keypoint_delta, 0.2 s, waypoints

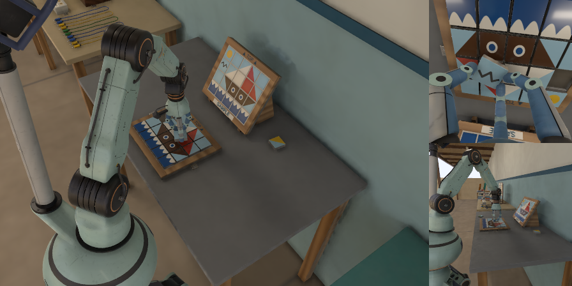R -124 1012 985, 4 99 -10, -16 10 98, 37, tips 0 -53 147, 11 7 146, -12 7 147. Base. Camera 1074, 1 74 67, 100 -1 0

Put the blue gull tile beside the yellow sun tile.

R466501553508501515500499483t500508500i497495498m503495498 B500500500
